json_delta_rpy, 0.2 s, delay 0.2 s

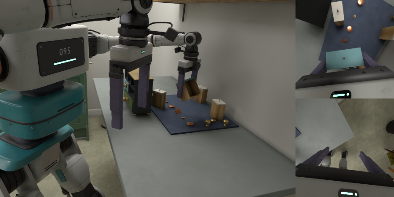R 430 -97 260, 0 0 -100, 0 -100 0, 128. L 446 487 135, -1 3 -100, 33 94 2, 100. Base. Camera 651 -564 497, -33 87 -36, 92 38 6

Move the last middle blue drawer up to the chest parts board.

{"left": {"position": {"x": 1.9, "y": 31.6, "z": -11.3}, "rotation": {"roll": 5.3, "pitch": 4.3, "yaw": -12.3}, "grip": 0.71}}
